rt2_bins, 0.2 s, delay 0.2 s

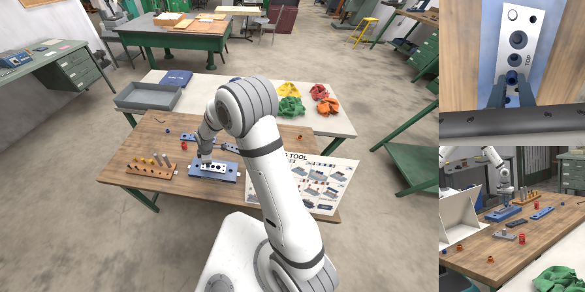R 348 419 75, 0 -2 -100, -86 -50 1, 17. Base. Camera -8 182 767, 56 26 -78, 42 -91 0

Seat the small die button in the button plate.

0 128 128 124 128 128 128 252 128 128 128
